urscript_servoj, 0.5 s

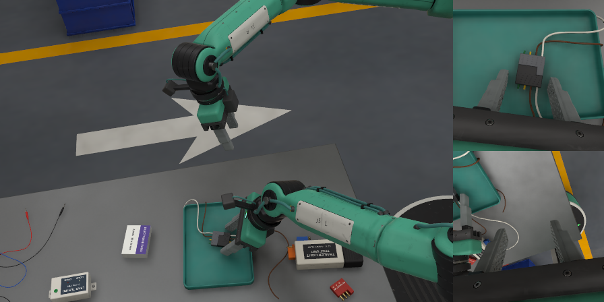R joints 97 24 -96 63 -69 98 -117, 698 -157 975, -24 11 -96, -39 -92 0, 56. L joints 95 16 -117 81 66 -41 59, 754 7 822, 54 -23 -81, -40 -92 0, 52. Torso joints 564. Camera 846 628 1843, -11 -64 -76, -97 25 -7
servoj([1.7013, 0.4160, -1.6680, 1.0919, -1.2090, 1.7067, -2.0479]) # right
rq_move(125) # right
servoj([1.6521, 0.2787, -2.0481, 1.4062, 1.1440, -0.7086, 1.0328]) # left
rq_move(135) # left
set_torso([0.564])

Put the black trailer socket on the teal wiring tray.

servoj([1.7275, 0.2950, -2.0289, 1.4431, 1.2255, -0.7498, 0.9915]) # left
